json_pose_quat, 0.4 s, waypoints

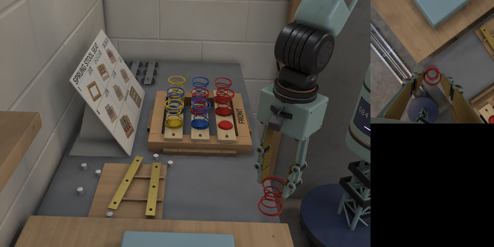R 724 349 974, 0 0 -100, 47 -88 0, 59. Base. Camera 1137 931 1575, -24 -80 -55, -96 28 2
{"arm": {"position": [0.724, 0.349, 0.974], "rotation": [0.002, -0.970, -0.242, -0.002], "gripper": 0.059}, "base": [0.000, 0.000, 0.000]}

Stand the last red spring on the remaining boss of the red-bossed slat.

{"arm": {"position": [0.721, 0.277, 1.012], "rotation": [0.002, -0.970, -0.242, 0.001], "gripper": 0.056}}
